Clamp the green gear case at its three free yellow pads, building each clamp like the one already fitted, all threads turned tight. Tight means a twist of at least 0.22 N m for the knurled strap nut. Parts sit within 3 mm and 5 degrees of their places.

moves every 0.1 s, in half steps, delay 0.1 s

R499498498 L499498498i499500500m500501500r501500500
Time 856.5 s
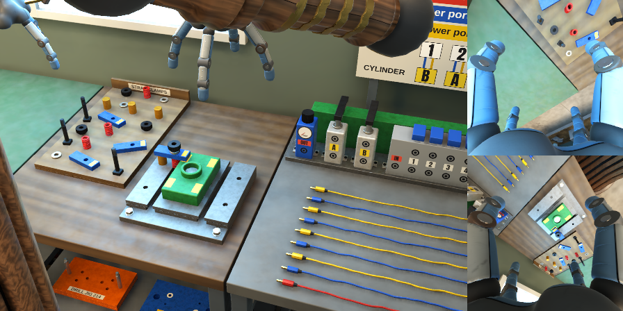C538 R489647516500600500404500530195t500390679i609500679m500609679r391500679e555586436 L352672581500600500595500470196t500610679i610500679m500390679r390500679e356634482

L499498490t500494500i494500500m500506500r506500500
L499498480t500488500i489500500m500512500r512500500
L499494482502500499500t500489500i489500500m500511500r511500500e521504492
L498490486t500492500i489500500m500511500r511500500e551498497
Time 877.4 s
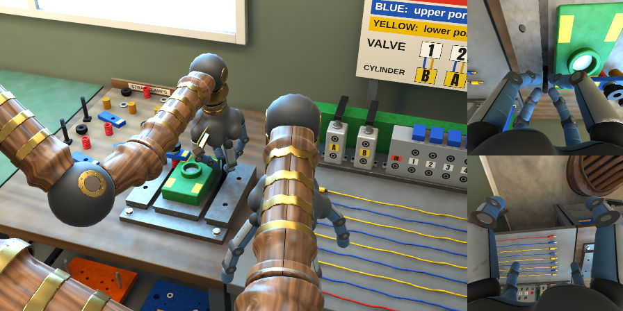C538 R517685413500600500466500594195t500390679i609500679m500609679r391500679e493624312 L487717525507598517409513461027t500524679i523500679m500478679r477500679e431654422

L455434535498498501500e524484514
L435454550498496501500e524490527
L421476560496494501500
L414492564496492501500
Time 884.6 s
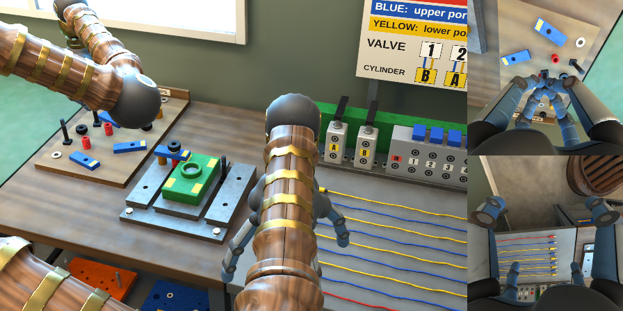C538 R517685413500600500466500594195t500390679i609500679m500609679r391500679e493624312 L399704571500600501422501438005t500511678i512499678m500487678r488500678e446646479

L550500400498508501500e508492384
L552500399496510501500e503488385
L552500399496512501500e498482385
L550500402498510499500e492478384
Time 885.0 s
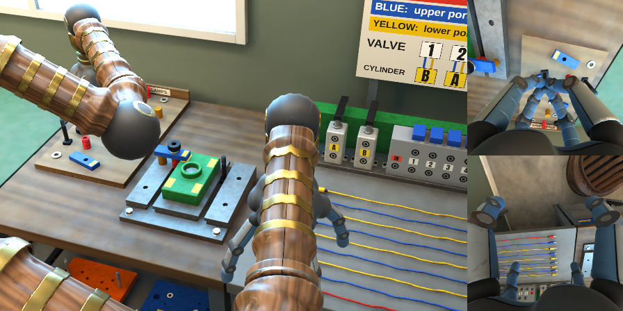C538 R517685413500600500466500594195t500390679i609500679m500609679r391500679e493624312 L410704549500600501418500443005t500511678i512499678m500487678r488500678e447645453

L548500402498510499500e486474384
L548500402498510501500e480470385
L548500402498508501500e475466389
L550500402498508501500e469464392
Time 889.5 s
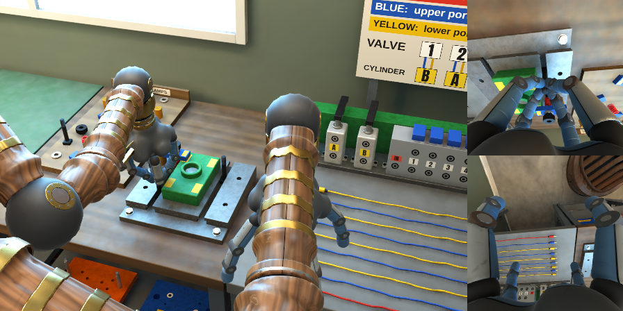C538 R517685413500600500466500594195t500390679i609500679m500609679r391500679e493624313 L446718512505599515406510467005t500511678i512499678m500487678r487500678e424643399

hold
hold
Lt500484489i475502483m501526482r526498482
Lt500494497i491501495m500510495r510499495
Lt500501500i501500500m500499500r499500500
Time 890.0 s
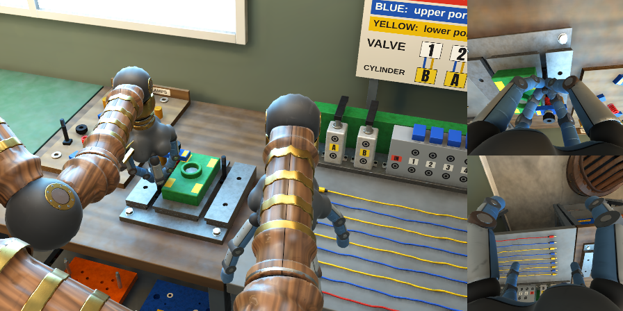C538 R517685413500600500466500594195t500390679i609500679m500609679r391500679e493624313 L447718512505599515406510467005t500511678i512499678m500486678r487500679e424643399

Lt500501500i501500500
Lt500502499i501500499m500499499r499500499
Lt500502499i502500499m500499499r499500499
Lt500506500i506500500m500495499r495500499
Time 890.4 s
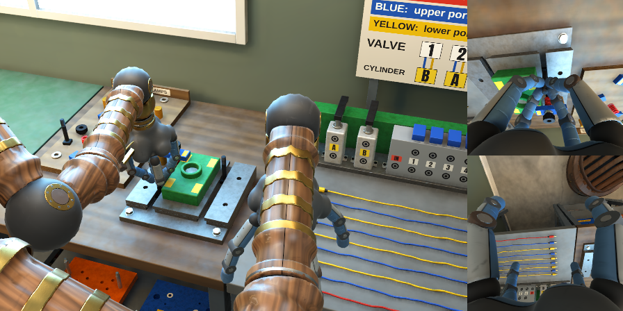C538 R517685413500600500466500594195t500390679i609500679m500609679r391500679e493624313 L447719512505599515406510467010t500514678i514499678m499484678r485500679e424643399

Lt500508501i510501501m500491500r491500500
Lt500507501i507501501m500493501r493500500
Li504501501m500497501r496500501
hold
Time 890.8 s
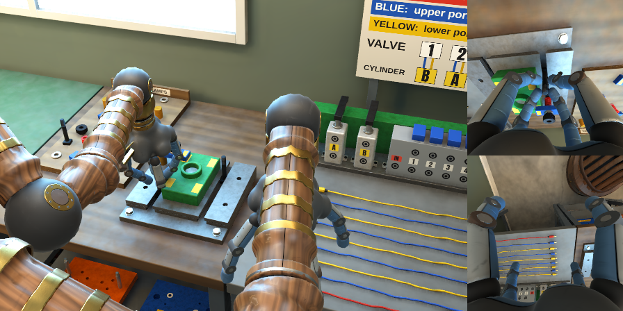C538 R517685413500600500466500594195t500390679i609500679m500609679r391500679e493624313 L447719512505599515406510467026t500522678i522500678m499476678r477500678e423643399

hold
Lr501500500
Li501500501
L496498501
L497488503
L493472506e516490504
L476454519e524490512
L459444534498498501500
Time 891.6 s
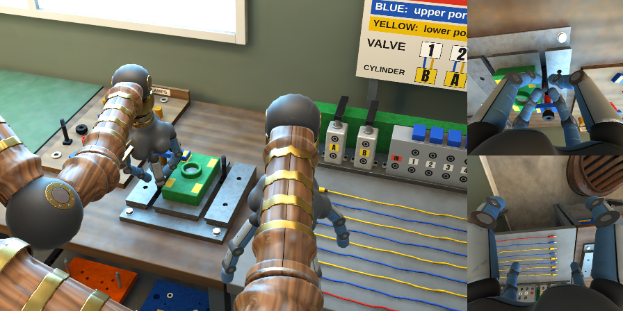C538 R517685413500600500466500594195t500390679i609500679m500609679r391500679e493624312 L446716513505599515406510467026t500522679i523500679m499477678r477500679e425642399

L441456549496496501500
L428476563496494501500
L421492569496492501500
L419498569494490502500
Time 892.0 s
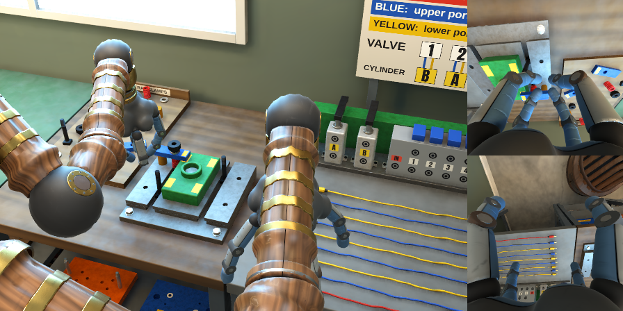C538 R517685413500600500466500594195t500390679i609500679m500609679r391500679e493624313 L434707522504599514407509464026t500522679i523500679m499477678r478500679e431645409

L419500569494490502500e527526594
L419500569494490502500e524526597
L419500569496488501500e517528601
L419502569494488502500e509530605
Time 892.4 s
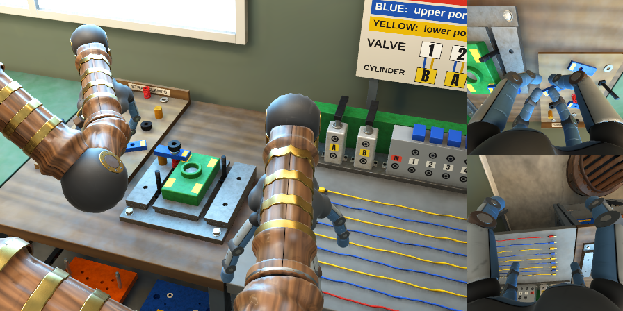C538 R517685413500600500466500594195t500390679i609500679m500609679r391500679e493624312 L417706537502600510410506457026t500522679i523500679m499477678r478500679e436651430

L420502567494490502500e504528607
L419500569494490502500e498524608
L419500569496490501500e491522608
L419500567496490501500
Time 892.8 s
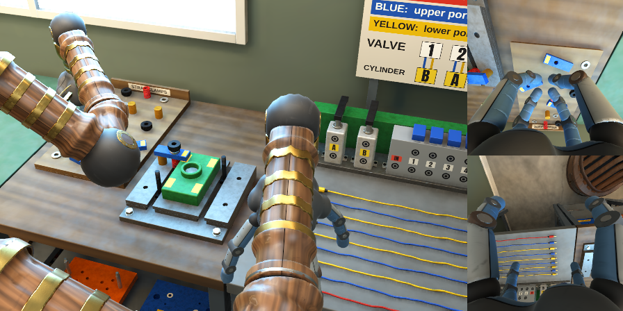C538 R517685413500600500466500594195t500390679i609500679m500609679r391500679e493624312 L400707551501600505414503450026t500522679i523500679m499477678r478500679e437657454

L420502567496490501500
L424502564496490501500e481506600
L432504555498492501500e503480590
L446506545e521458579
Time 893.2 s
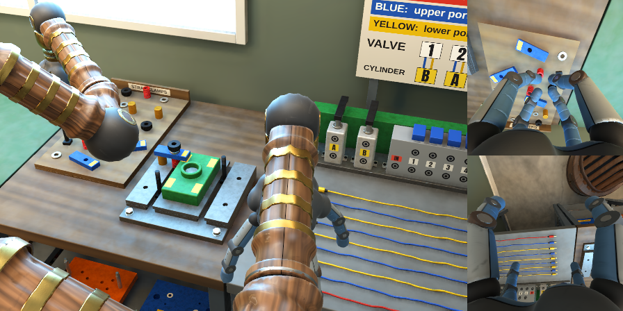C538 R517685413500600500466500594195t500390679i609500679m500609679r391500679e493624312 L382707566499600501418500443026t500522679i523500679m499477678r477500679e433661478

L465506530502498499500e522462552
L481506515e515476527
L493504504e510488506
hold
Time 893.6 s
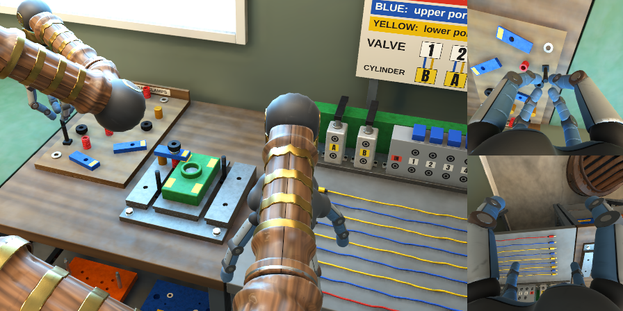C538 R517685414500600500466500594195t500390679i609500679m500609679r391500679e493624312 L374709573500600500419500441026t500522679i523500679m499477678r477500679e435654492

hold
hold
hold
hold
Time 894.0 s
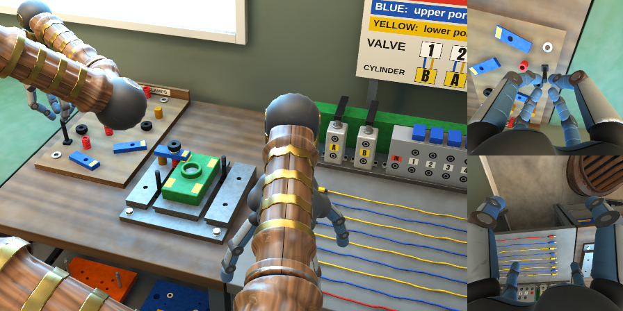C538 R517685413500600500466500594195t500390679i609500679m500609679r391500679e493624312 L374709573500600501419500441026t500522679i523500679m499477678r477500679e436653492

L499498498
L499498496
hold
L499500498
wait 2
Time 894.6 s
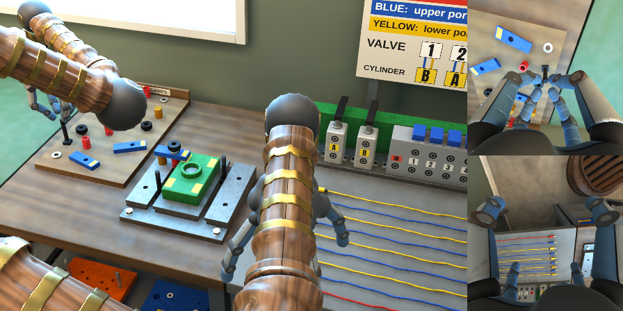C538 R517685413500600500466500594195t500390679i609500679m500609679r391500679e493624312 L374709573500600501419500441026t500522679i523500679m499477678r477500679e436654491

L498508499498500501500
L498520499
L498530501
L498532501
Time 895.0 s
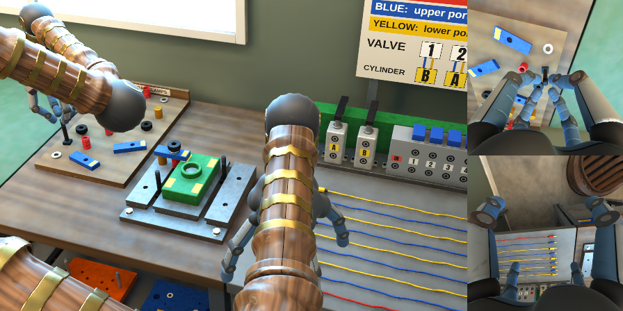C538 R517685413500600500466500594195t500390679i609500679m500609679r391500679e493624312 L374712573500600500419500441026t500522679i523500679m499477678r477500679e436654491

L498526499
L498516499
L498506499
hold
